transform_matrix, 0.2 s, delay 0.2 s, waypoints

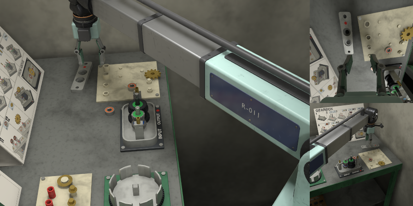R 855 -255 104, 0 0 -100, -86 -51 0, 50. Base. Camera -43 654 934, 47 -63 -62, -83 -56 -5
matrix: 0.509 -0.861 -0.002 0.855 -0.861 -0.509 0.001 -0.255 -0.002 0.001 -1.000 0.104; gripper: 0.050
base: 0.000 0.000 0.000

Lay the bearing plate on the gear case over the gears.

matrix: 0.473 -0.881 -0.002 0.920 -0.881 -0.473 0.001 -0.268 -0.002 0.001 -1.000 0.048
